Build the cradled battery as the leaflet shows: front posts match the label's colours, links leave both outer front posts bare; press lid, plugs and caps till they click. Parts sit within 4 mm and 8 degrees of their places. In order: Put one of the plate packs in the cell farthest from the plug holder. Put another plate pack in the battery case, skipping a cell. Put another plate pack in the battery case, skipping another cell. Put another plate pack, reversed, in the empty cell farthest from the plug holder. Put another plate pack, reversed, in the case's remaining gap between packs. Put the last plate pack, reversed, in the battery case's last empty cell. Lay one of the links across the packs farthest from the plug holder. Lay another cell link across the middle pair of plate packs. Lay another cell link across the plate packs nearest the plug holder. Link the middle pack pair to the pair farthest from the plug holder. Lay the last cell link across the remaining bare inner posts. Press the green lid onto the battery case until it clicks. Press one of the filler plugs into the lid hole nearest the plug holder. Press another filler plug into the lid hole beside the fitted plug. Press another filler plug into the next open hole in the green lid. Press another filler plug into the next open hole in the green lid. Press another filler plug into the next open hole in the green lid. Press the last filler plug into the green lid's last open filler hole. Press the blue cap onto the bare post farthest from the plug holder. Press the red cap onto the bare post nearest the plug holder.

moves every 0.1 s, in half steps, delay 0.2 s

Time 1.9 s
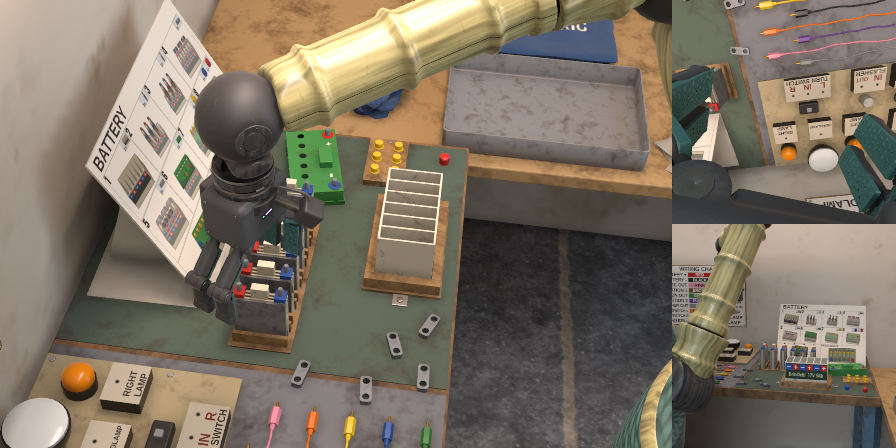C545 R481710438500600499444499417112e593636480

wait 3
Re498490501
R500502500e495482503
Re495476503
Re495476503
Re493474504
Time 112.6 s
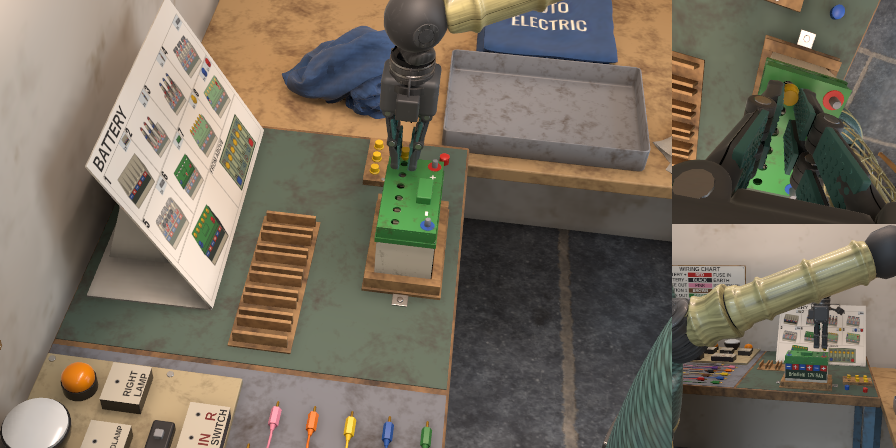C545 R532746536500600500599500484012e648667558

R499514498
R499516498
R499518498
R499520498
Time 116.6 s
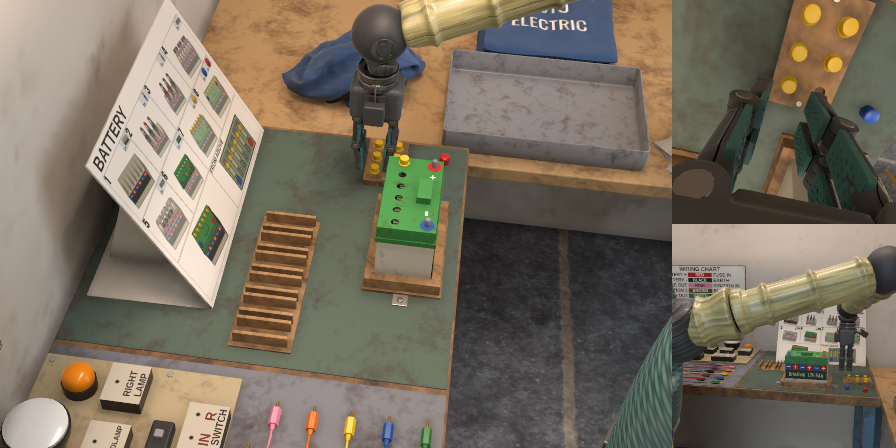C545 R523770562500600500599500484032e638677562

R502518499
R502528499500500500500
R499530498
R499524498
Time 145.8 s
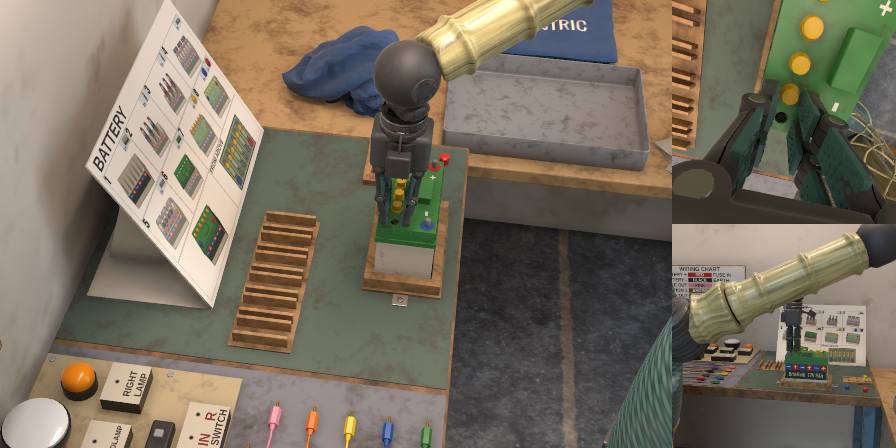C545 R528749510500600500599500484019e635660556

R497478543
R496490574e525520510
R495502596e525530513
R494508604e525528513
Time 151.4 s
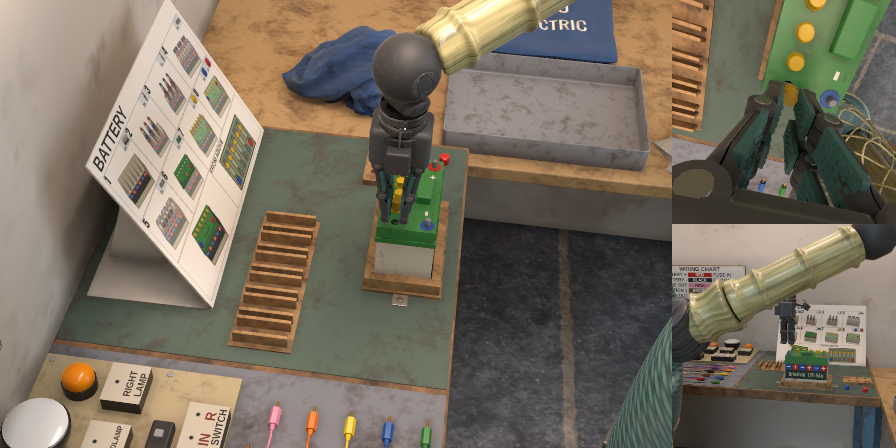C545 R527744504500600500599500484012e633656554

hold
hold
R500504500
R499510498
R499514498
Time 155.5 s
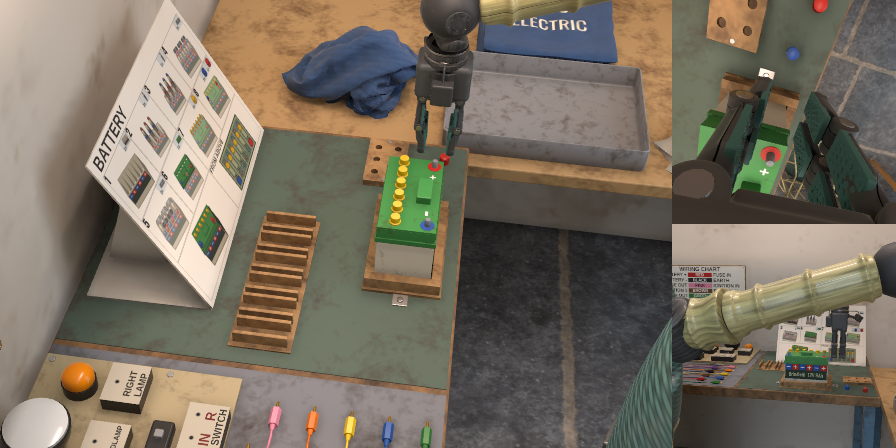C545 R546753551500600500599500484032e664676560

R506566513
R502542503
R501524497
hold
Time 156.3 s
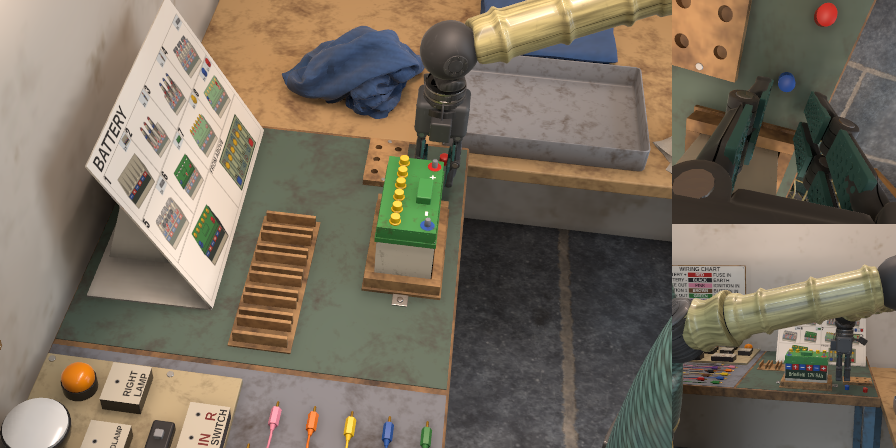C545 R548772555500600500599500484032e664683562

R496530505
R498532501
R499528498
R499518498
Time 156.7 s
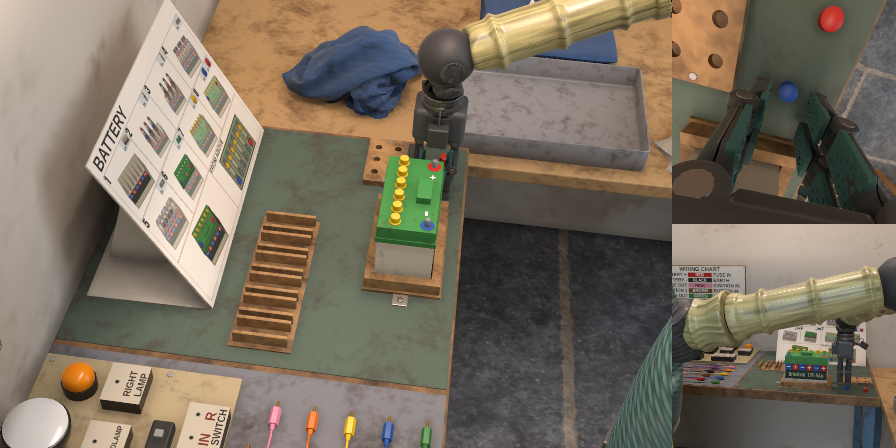C545 R547777557500600500599500483032e662683562

R501508497
hold
hold
R500500500500500500473
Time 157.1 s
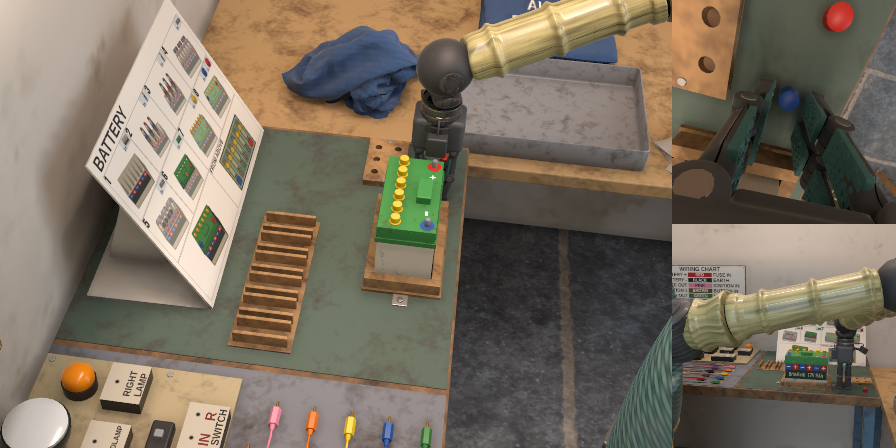C545 R547780556500600500599500483027e661684562

hold
hold
hold
R499496498e506508501
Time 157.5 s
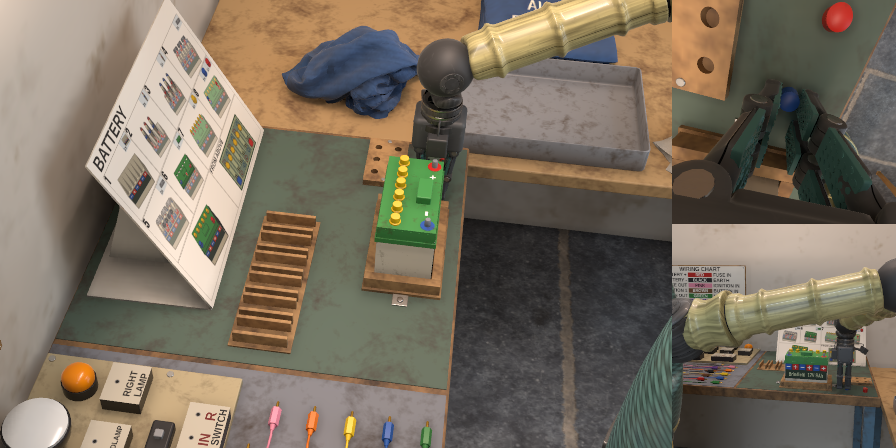C545 R547780557500600500599500483016e661684562

R499482498
R501464497
R498434489
R497412481
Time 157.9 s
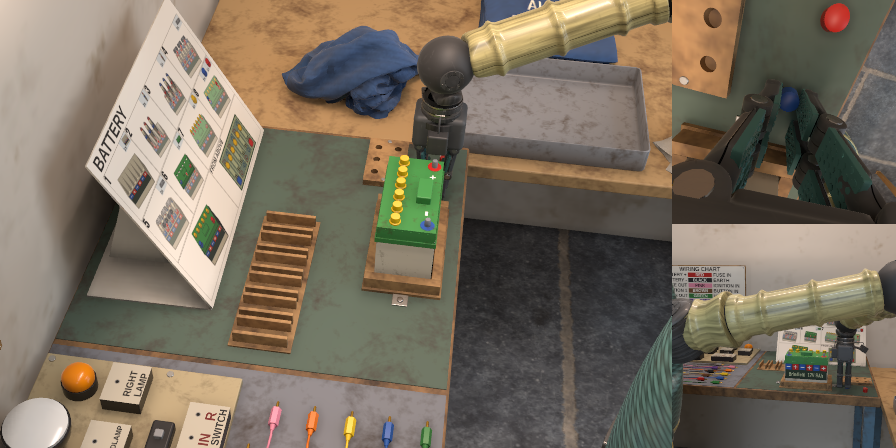C545 R547777557500600500599500483016e663684562

R494398473e509472492
R495398470
R497410469
R494426466
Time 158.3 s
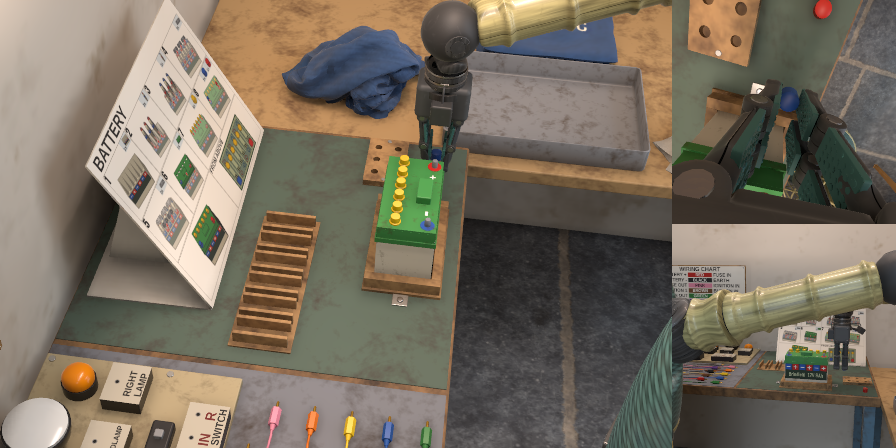C545 R547759552500600500599501483016e665680561

R492446448
R487466425e479478497
R485480407
R485484396
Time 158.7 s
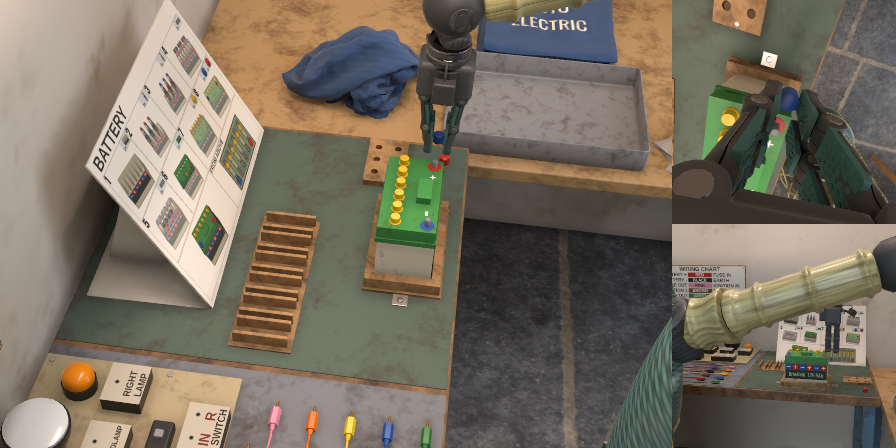C545 R545745543500600501599500483016e664673559

R483484389
R481486390e449462490
R484490398
R486494409
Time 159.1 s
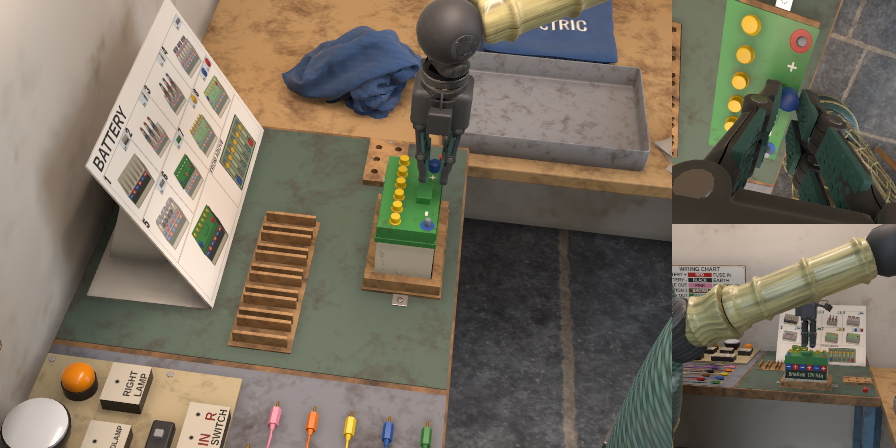C545 R542741520500600501599500484016e656665557

R490502433
R493512457
R497520481498500501500
R500524496
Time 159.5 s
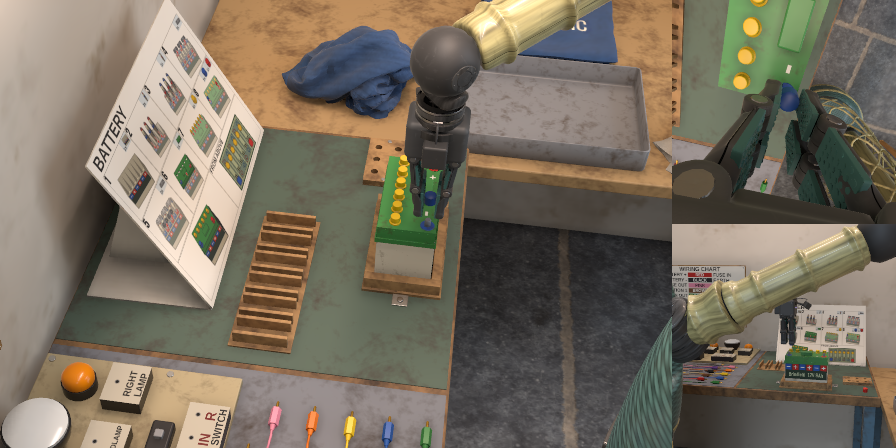C545 R539741503500600501599500484016e645658555

hold
R499504498
hold
hold
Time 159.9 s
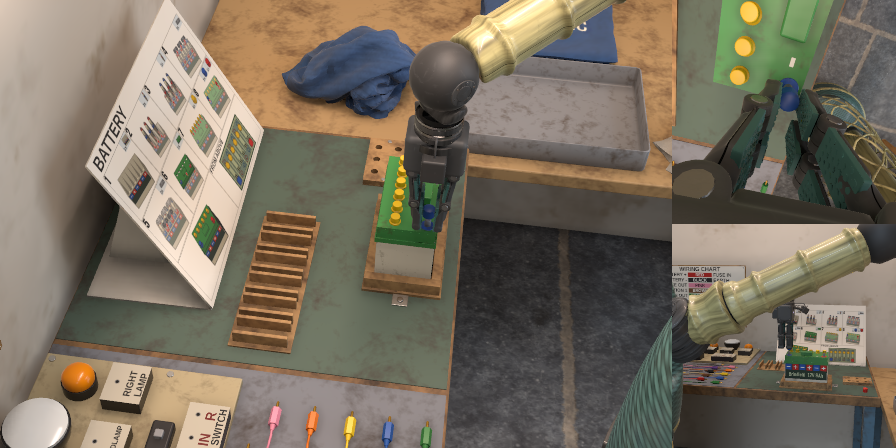C545 R538744502500600500599500484016e643658555

hold
hold
hold
R500500500
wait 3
R500504500e500510504
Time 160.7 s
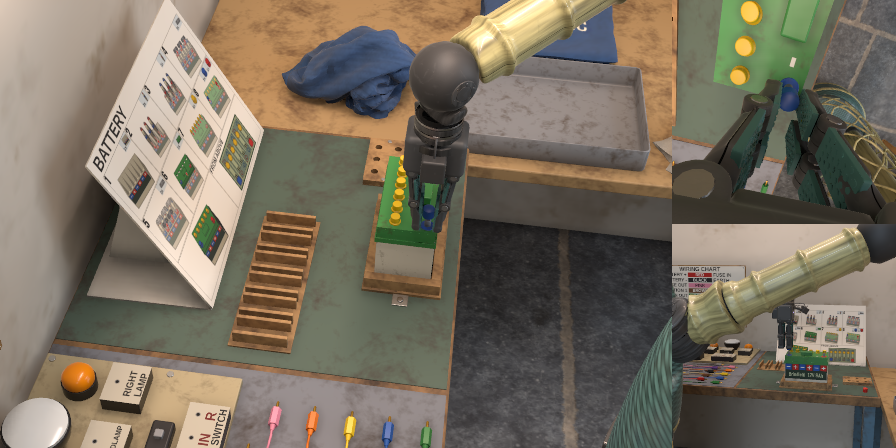C545 R538745502500600500599500484016e643658555

R500510500
R500514500
R500516500
R501518497
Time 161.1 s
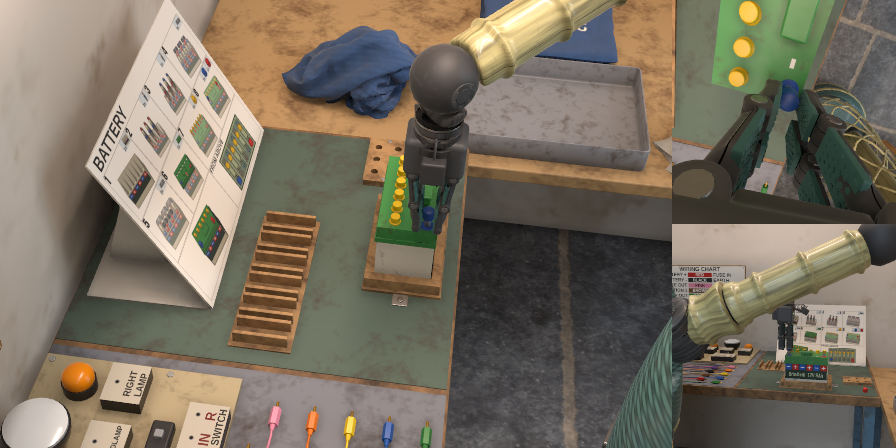C545 R538747502500600500599500484016e642660556

R501520497
R499520498
R500520500
R499520498
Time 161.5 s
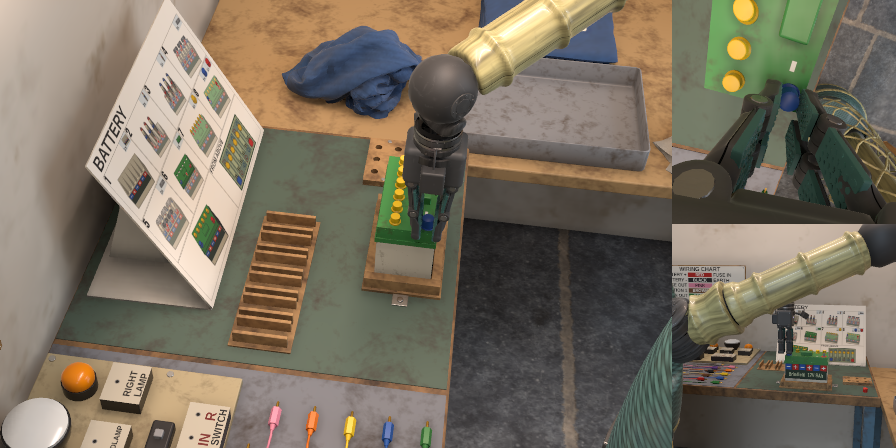C545 R539750502500600500599500484016e641660556

hold
R500512500
R500506500
R500500500
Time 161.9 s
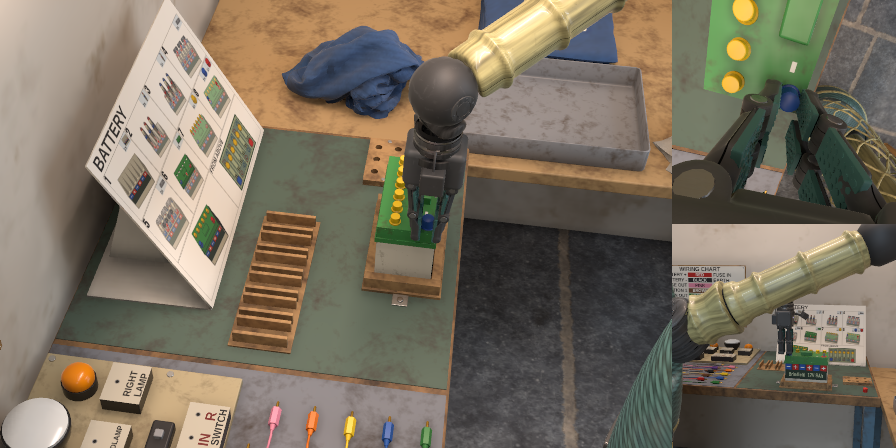C545 R539750502500600501599500483016e641660556

R500496500
hold
hold
R499496498500500500510
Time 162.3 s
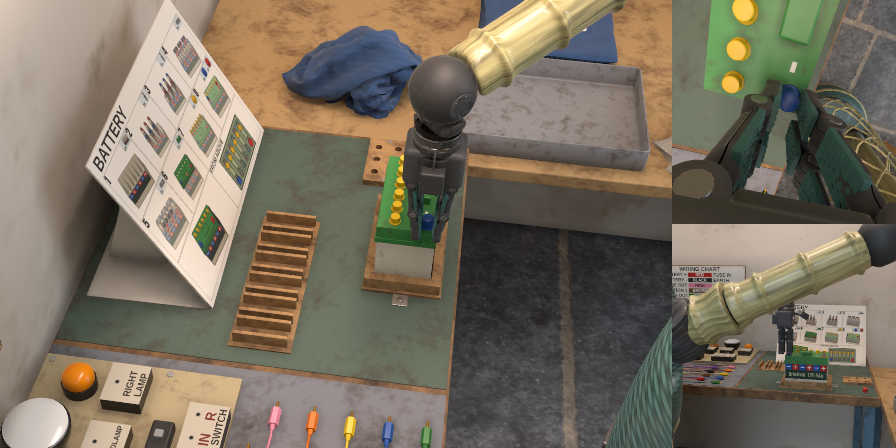C545 R539750502500600500599500484016e641660556

R499496498500500500506
hold
hold
R500492500
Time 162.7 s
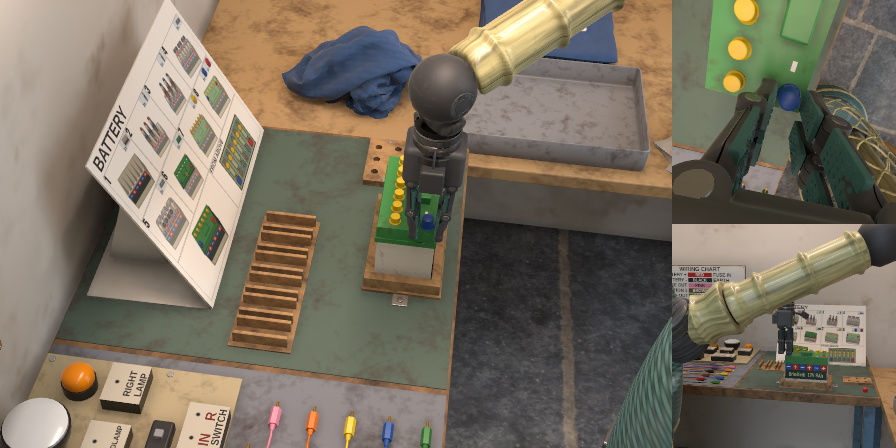C545 R538749502500600500599500484022e642660556

R502476499e506498498
R502468506500500500510e514498500
R503468519e522500500
R509478547e537512505
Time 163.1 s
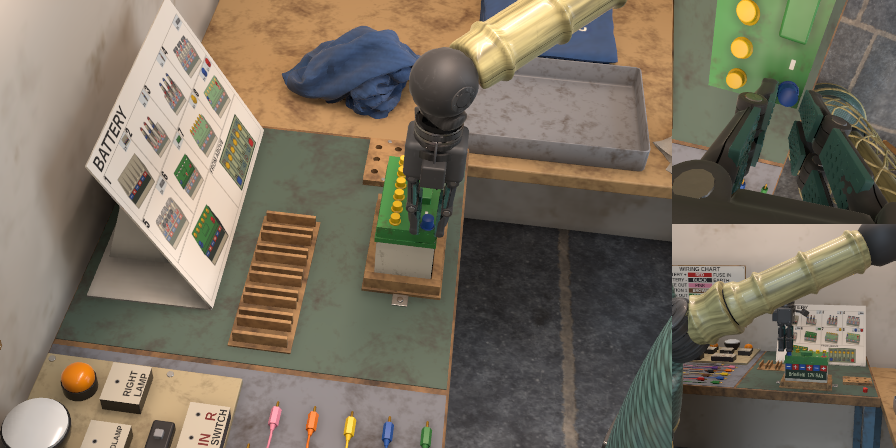C545 R539746502500600500599500484022e642660556

R516492576e554530510
R521502598e563540512
R521506606e560542511
R521508606e556540509
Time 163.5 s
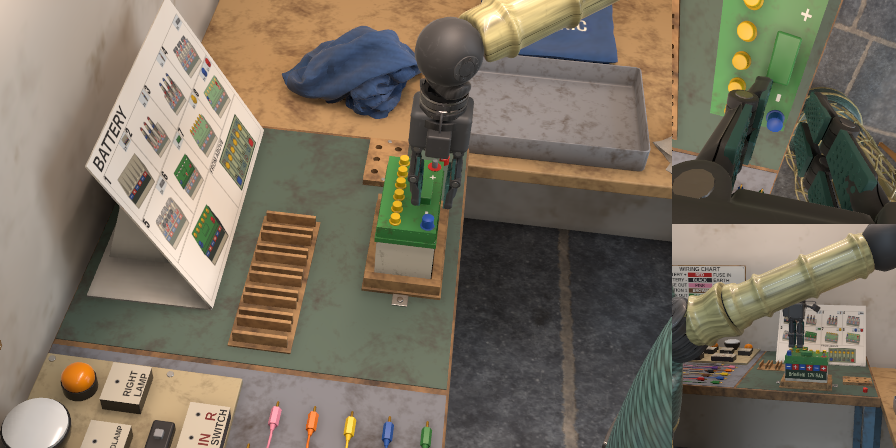C545 R541743515500600500599500484032e651663557

R522510605e549540506
R521518603e542538506
R520532601e535536506
R519546595e528538506
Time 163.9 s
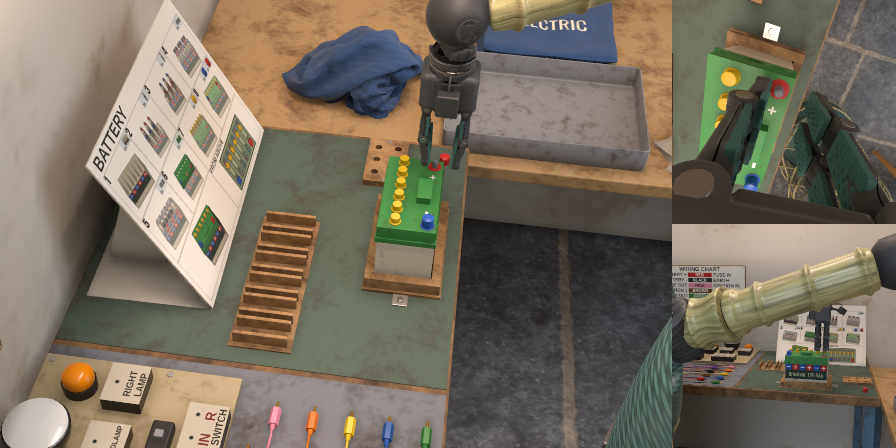C545 R547744538500600499599500484032e663672559

R517558589
R516566583
R515568578
R511562562
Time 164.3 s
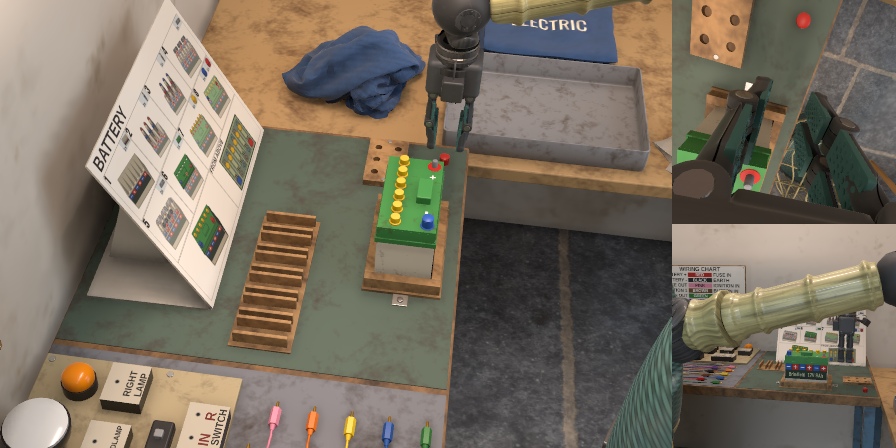C545 R552757561500600499599500484032e671682560

R508552542
R504542521
R502532506e498514504
R500520500
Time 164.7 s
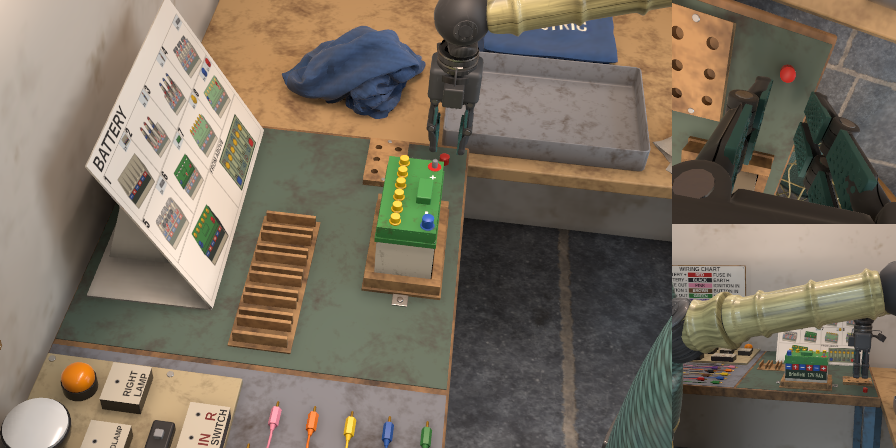C545 R554768571500600499599500483032e671685561

R499508498
R499502498
hold
hold
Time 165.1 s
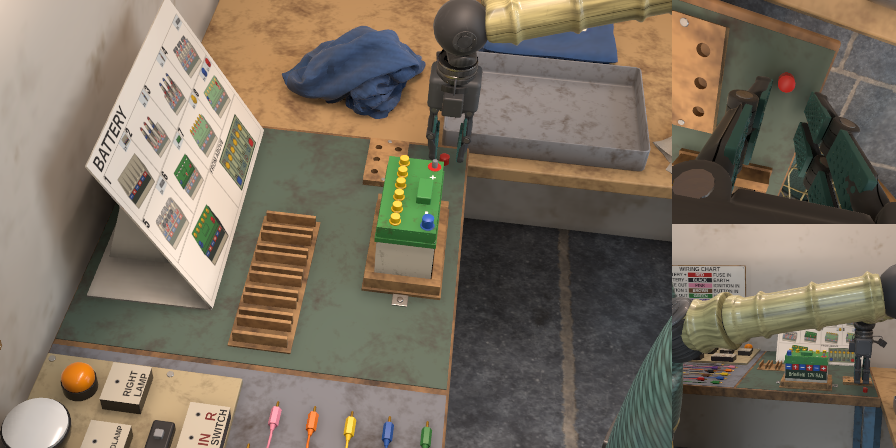C545 R554772571500600500599500483032e671687561

R499508503500498500495
R499520506
R498528504
R498532501
R499528498
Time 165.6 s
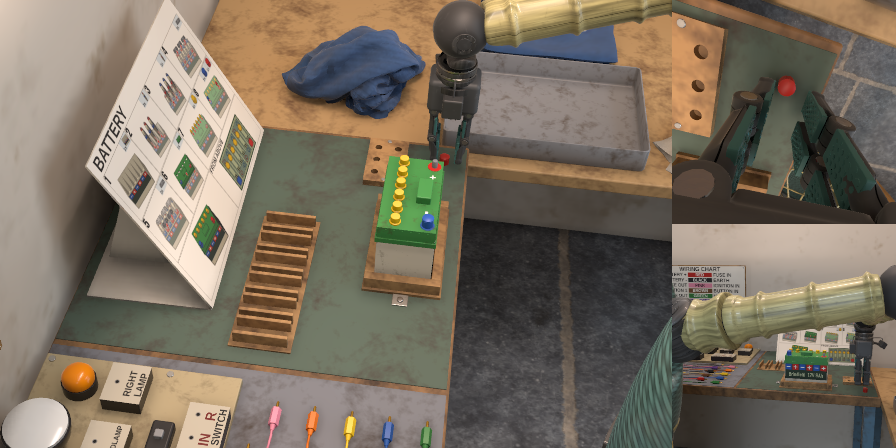C545 R554775572500600500599500484027e670687562

R499520498
R499508498
hold
hold
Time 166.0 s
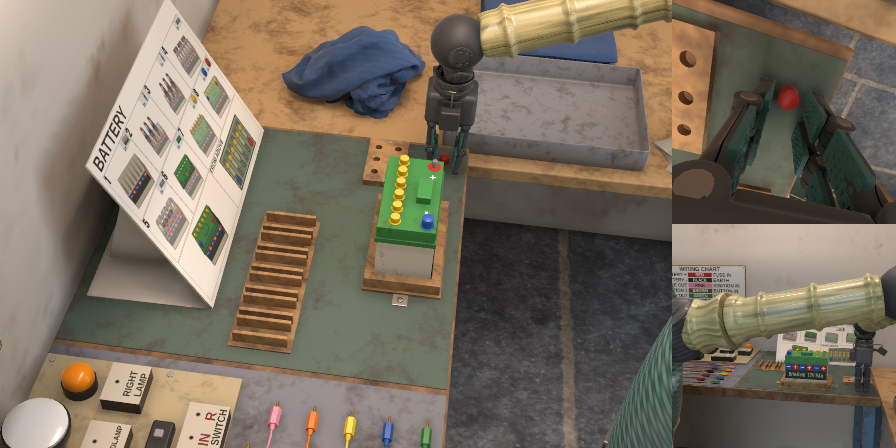C545 R554780572500600500599500484027e668688562

R499498498500500500473
hold
hold
hold
hold
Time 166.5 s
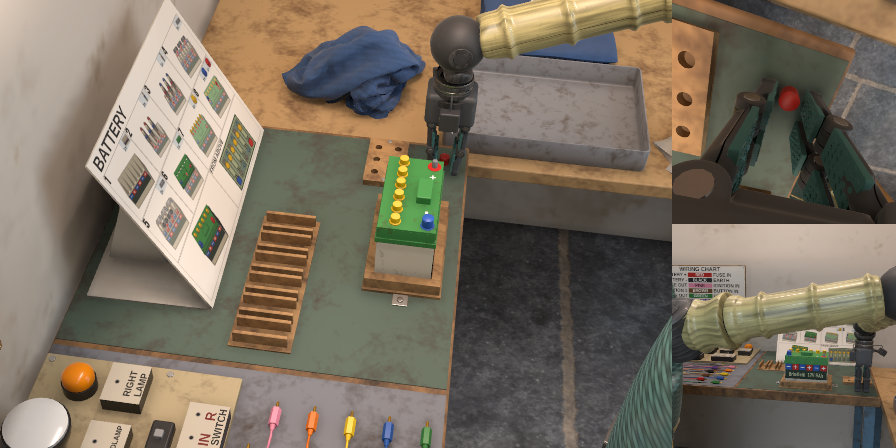C545 R553780572500600500599500484016e668688562

hold
R501492497
R501476497
R499456491e508498497
R494442480
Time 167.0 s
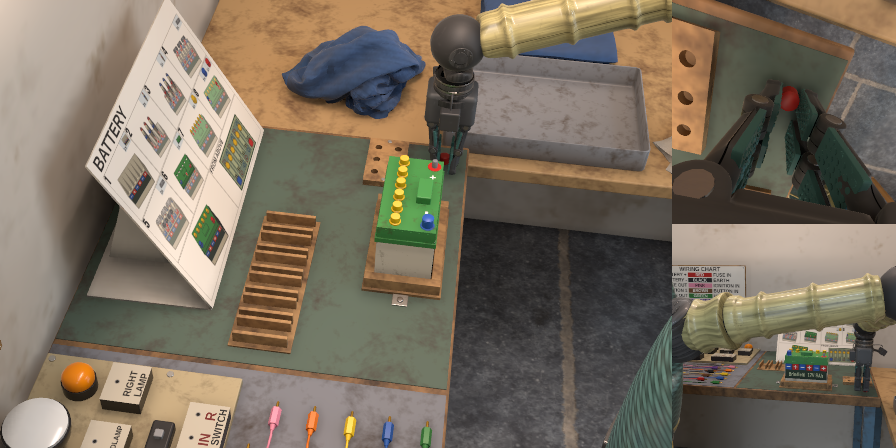C545 R554779572500600500599500484015e668688562

R492432462
R486422442
R483418430
R481418427
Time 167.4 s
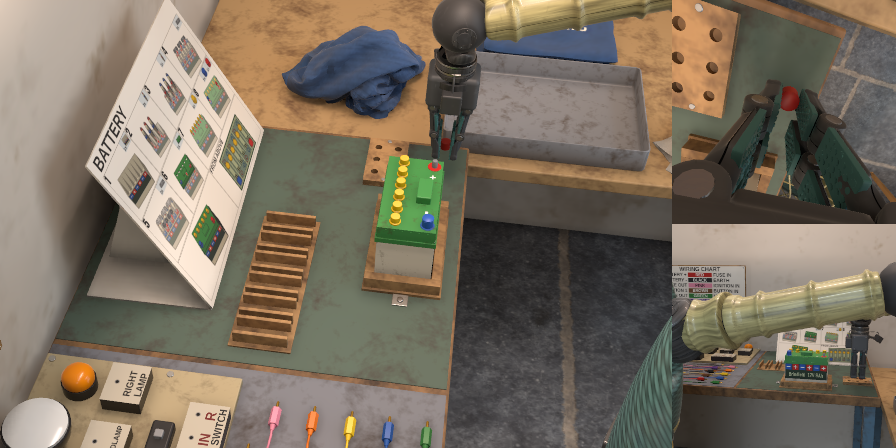C545 R552764564499600500599501484015e670684561

R483424425e484466494
R483432425e480468494
R483444425e475468495
R480454425
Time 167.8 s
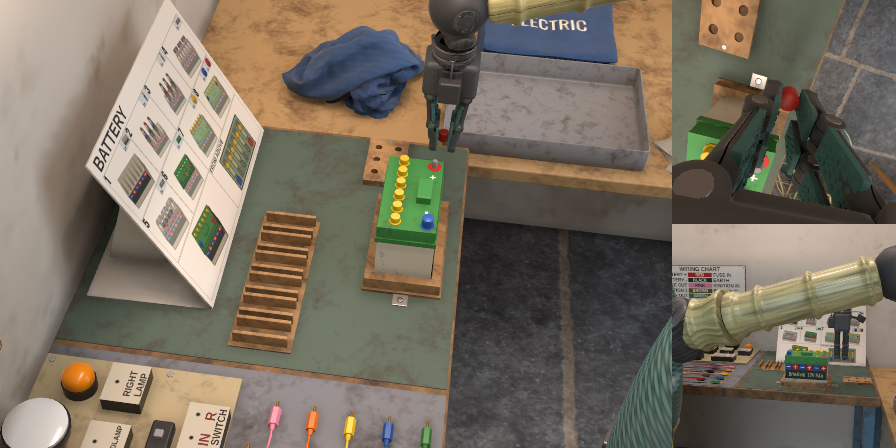C545 R548749551500600501599500484015e668678559

R483472433
R488490453
R495508474
R499520491
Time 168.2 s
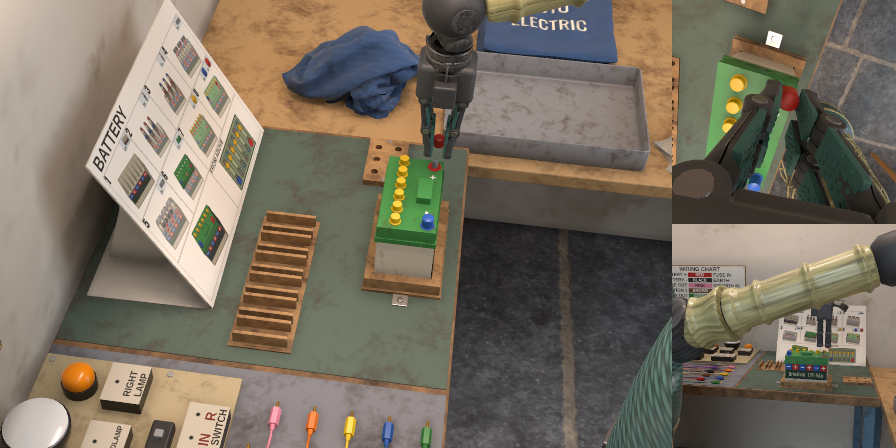C545 R544741536500600500599500484015e662670558

R499520498
R499510498
hold
hold
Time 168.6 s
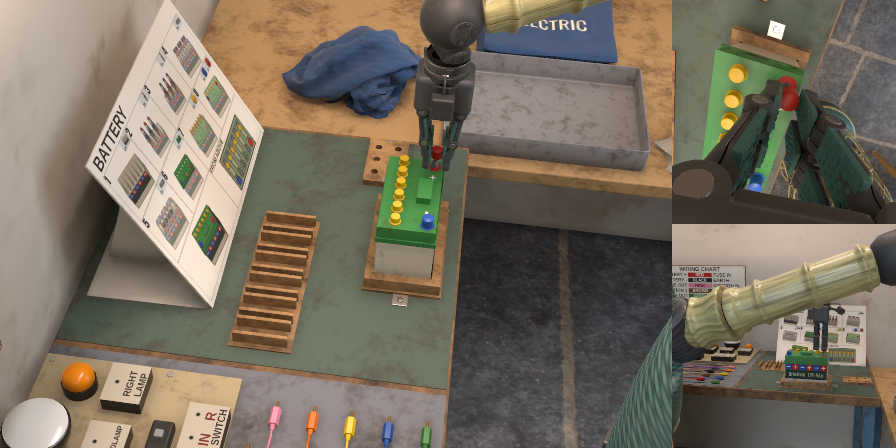C545 R544744534500600500599500484015e661670558

hold
R498506501
R497510499
R497514499
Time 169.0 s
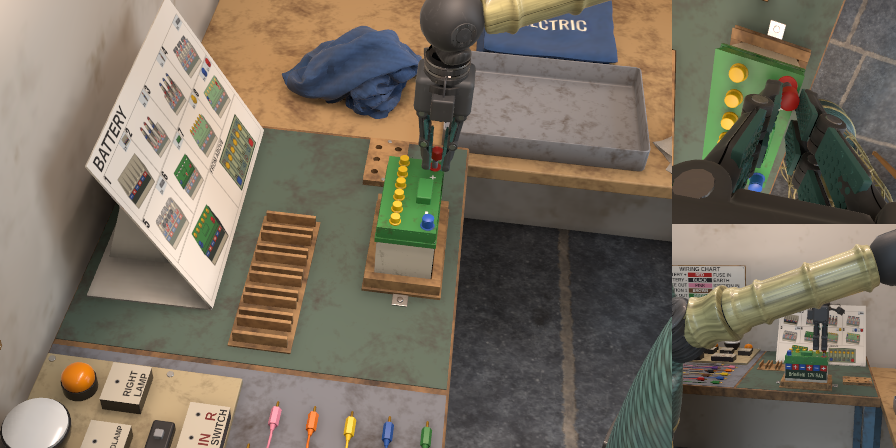C545 R544745534500600500599500484015e661670558

R500514500
R500518500
R499520498e498512504
R499520498
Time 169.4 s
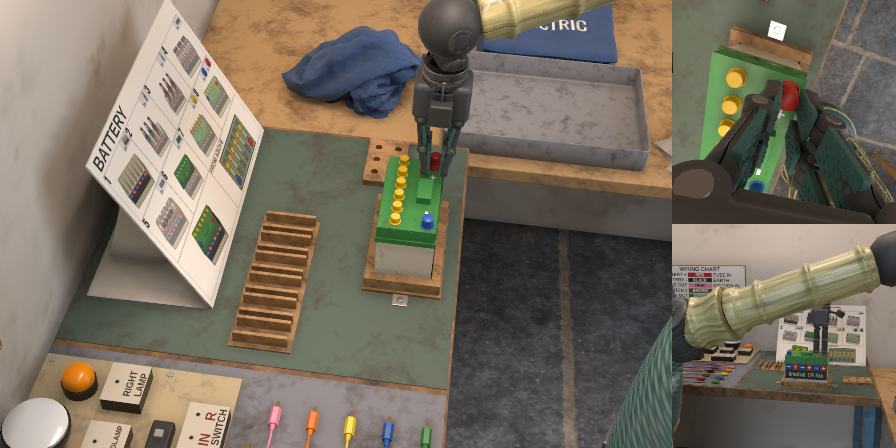C545 R544748534500600500599500484015e660671559

R499520498
R499520498500500500500
hold
R499514498
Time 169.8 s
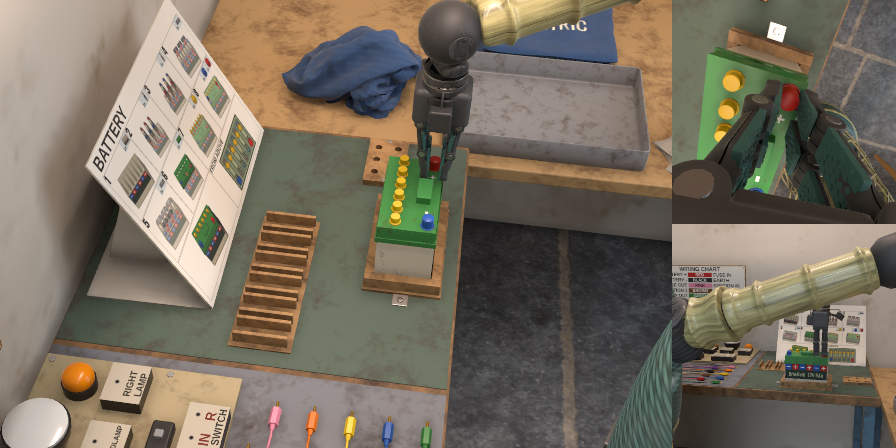C545 R544750534500600501599500484016e659672559

R499506498
R499502498
R499498498
hold
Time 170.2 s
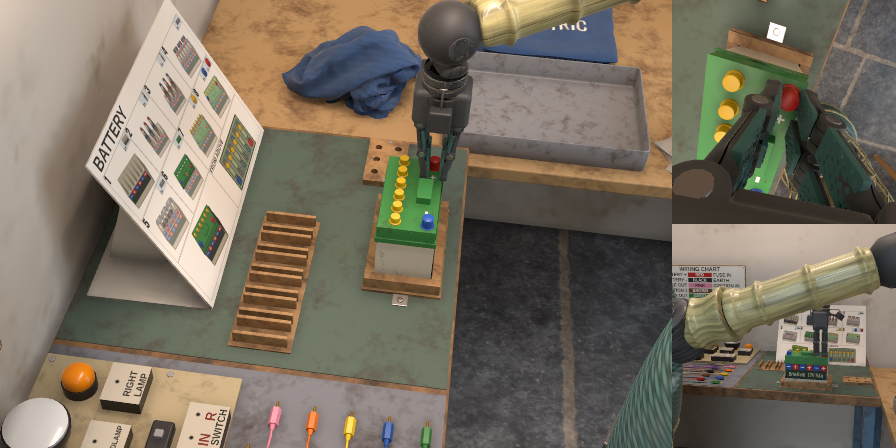C545 R544750534500600501599500484015e659671559

hold
R499496498
R499494498
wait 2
R499494498500500500510
R499494498500500500506
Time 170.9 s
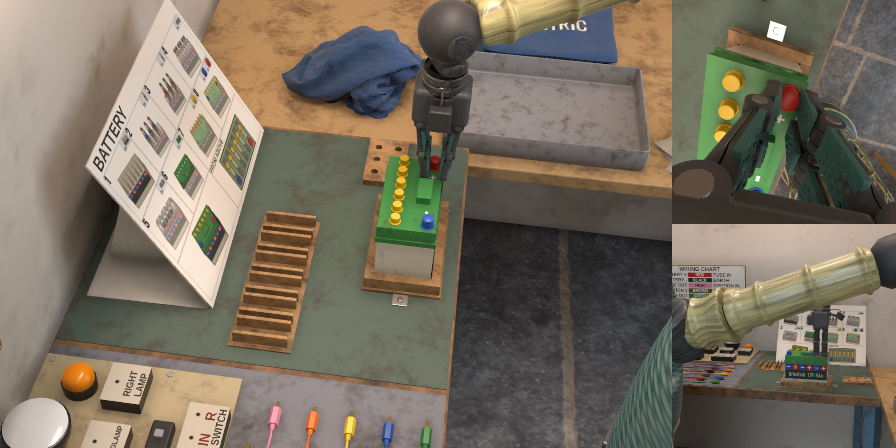C545 R544750534500600500599500484015e660671559

hold
hold
R502492499
R501476497
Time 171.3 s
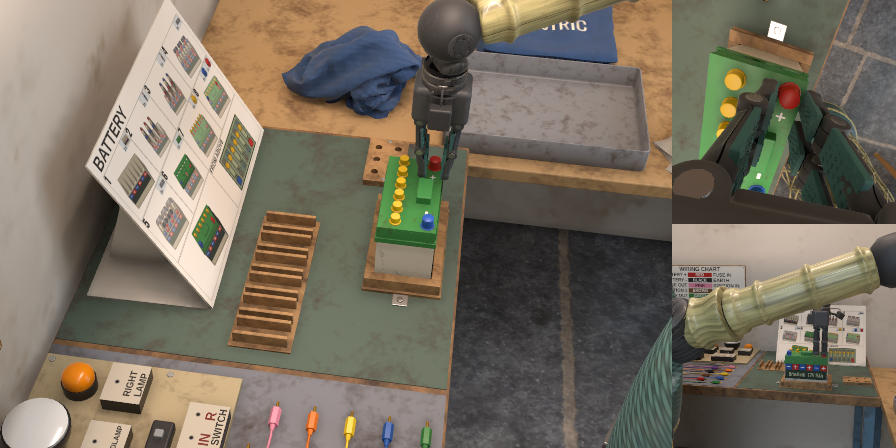C545 R544749534500600500599500484022e660671559

R500452500500500500540
R499428503500500500540e510484493
R503414515500500500540e512484492
R506408534502500499540e516484492
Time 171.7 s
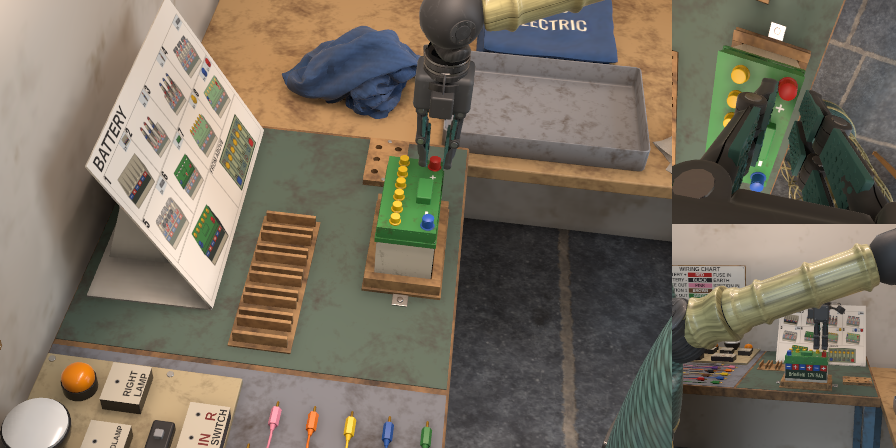C545 R544739535500600500599500484040e661669558

R507414548500500500540
R507430555500500500536
R505448549
R503466531
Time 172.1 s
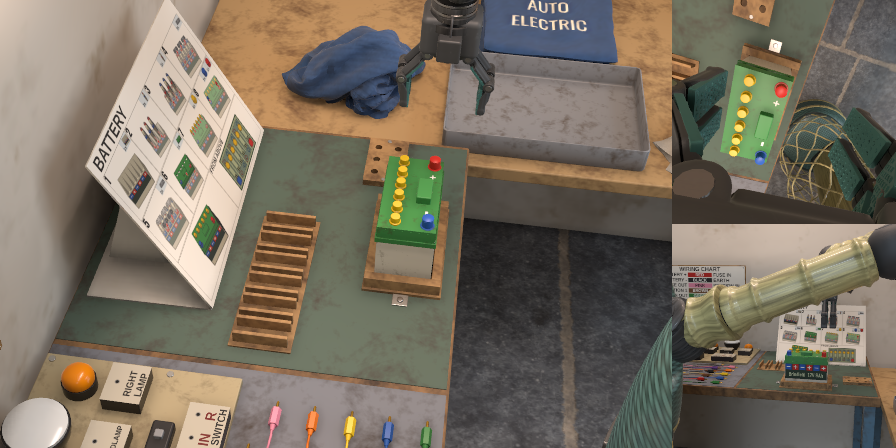C545 R545723543499600500599501484107e665667556

R501482516
hold
hold
hold
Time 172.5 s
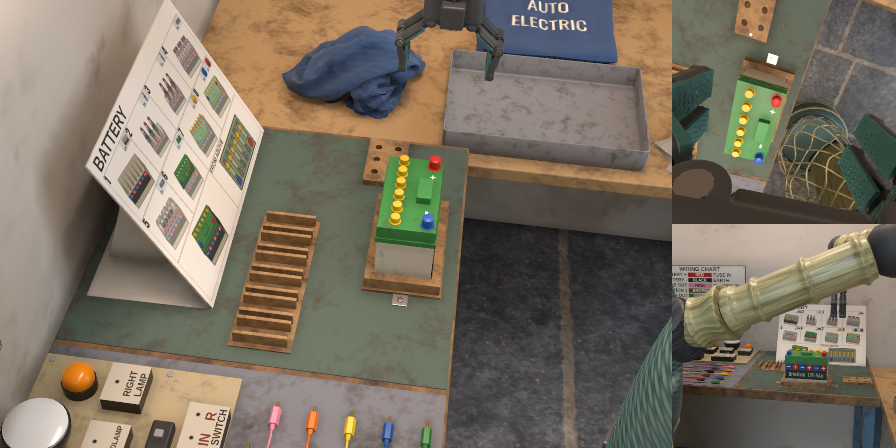C545 R546716549499600500599501484112e666665556

hold
hold
hold
hold
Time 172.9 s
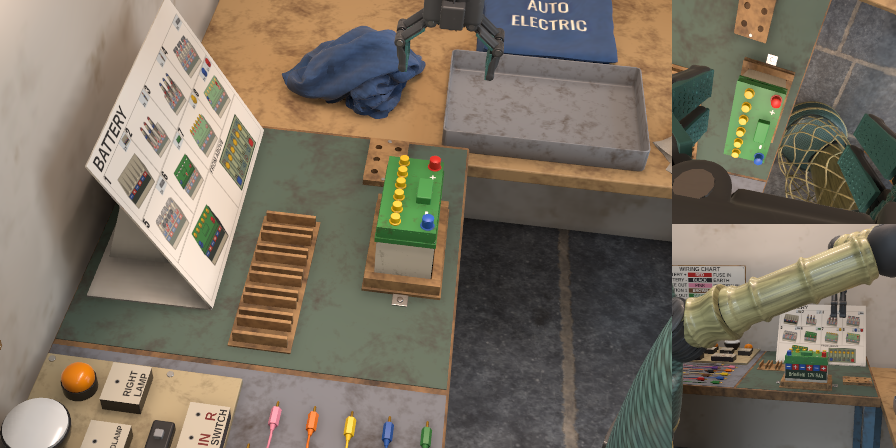C545 R546717549500600500599500484112e666665556

hold
hold
hold
hold
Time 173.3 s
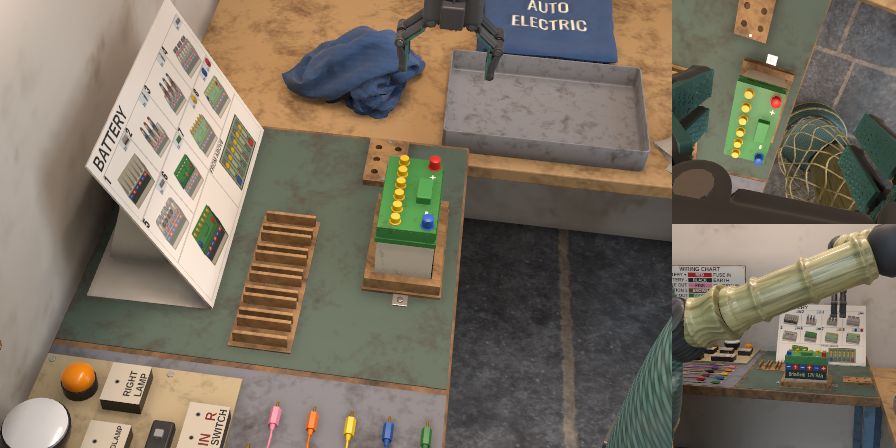C545 R546717549500600500599500484112e666665556

done
